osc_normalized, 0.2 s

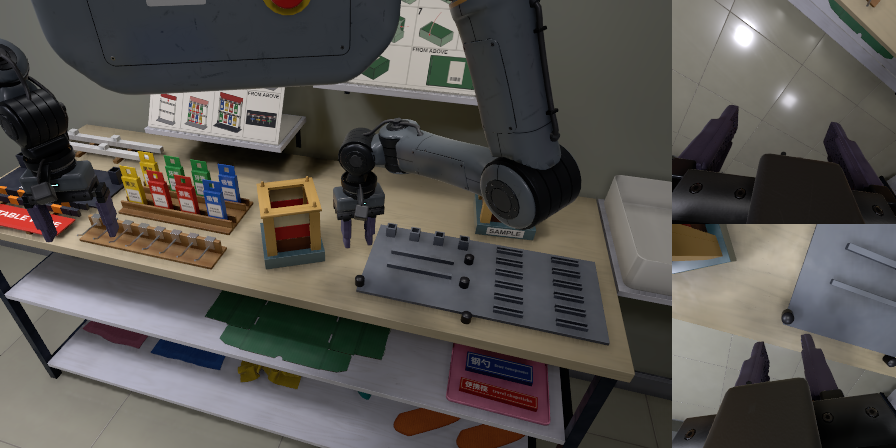R 220 -178 920, 0 0 -100, 8 -100 0, 37. L 150 320 1050, 0 0 -100, 0 -100 0, 94. Base. Camera -544 -45 1555, 79 -9 -61, -12 -99 -1

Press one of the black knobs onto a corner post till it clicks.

[-0.022, -0.024, -0.273, 0.000, 0.000, 0.000, 0.22, 0.000, 0.000, 0.000, 0.000, 0.000, 0.000, -1.00, 0.000, 0.000, 0.000]
